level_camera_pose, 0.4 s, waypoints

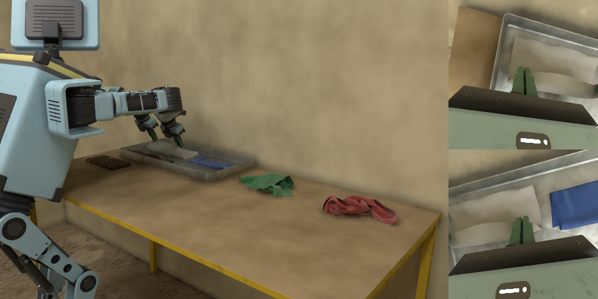R -205 496 1955, 33 86 39, 76 0 -65, 3. L -347 496 2077, 33 86 38, 76 0 -65, 2. Base. Camera 1366, 0 26 97, 100 -1 0
R449624739533586539576500435003 L413624769533586538576500435002 B500500500

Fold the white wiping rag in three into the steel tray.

R454625744535584541576500435005 L418625774535584541576500435000
